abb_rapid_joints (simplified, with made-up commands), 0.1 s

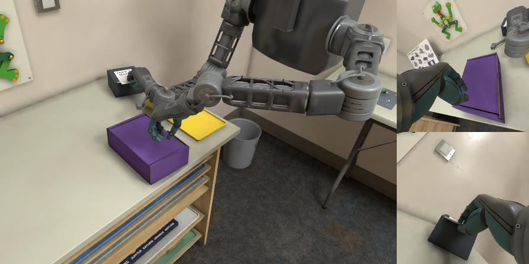R joints 13 4 -15 90 -89 -112 81, 473 -394 899, -5 -81 -58, -14 -57 81, 2, tips 15 41 124, 21 56 125, 4 59 125, -12 57 122. L joints 88 30 -94 84 89 -44 1, 620 10 957, 3 -5 -100, -58 81 -6, 8, tips 15 -35 125, 21 -58 125, 4 -58 125, -12 -59 122. Torso joints 316. Base. Camera 1106 613 1577, -57 -55 -61, -73 67 8
T_ROB_R: MoveAbsJ [13.4,4.1,-15.1,90.4,-89.1,-111.8,81.2], v10, fine, tool0;
T_ROB_R: g_MoveTo 1.8;
T_ROB_R: Set_thumb [15.0,40.6,123.7];
T_ROB_R: Set_index [20.8,56.0,125.4];
T_ROB_R: Set_middle [4.1,58.7,125.5];
T_ROB_R: Set_ring [-12.5,57.2,122.4];
T_ROB_L: MoveAbsJ [88.2,29.6,-94.3,84.2,88.7,-44.2,0.7], v10, fine, tool0;
T_ROB_L: g_MoveTo 7.8;
T_ROB_L: Set_thumb [14.6,-35.2,124.5];
T_ROB_L: Set_index [21.0,-58.2,125.4];
T_ROB_L: Set_middle [3.9,-57.9,125.0];
T_ROB_L: Set_ring [-12.5,-59.1,121.8];
Set_torso [316.3];
Set_base [0.0,0.0,0.0];

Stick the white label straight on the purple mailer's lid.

T_ROB_R: MoveAbsJ [13.3,4.0,-15.1,90.4,-88.9,-111.8,81.4], v20, fine, tool0;
T_ROB_R: g_MoveTo 0.0;
T_ROB_R: Set_thumb [16.0,48.9,120.7];
T_ROB_R: Set_index [20.2,48.9,123.1];
T_ROB_R: Set_middle [4.1,54.3,123.5];
T_ROB_R: Set_ring [-12.5,53.2,120.4];
T_ROB_L: MoveAbsJ [88.3,29.7,-94.3,84.4,88.7,-44.2,0.8], v10, fine, tool0;
T_ROB_L: Set_thumb [14.6,-35.0,124.6];
T_ROB_L: Set_index [20.9,-58.4,125.4];
T_ROB_L: Set_middle [3.9,-58.1,125.1];
Set_base [0.0,-0.1,0.0];
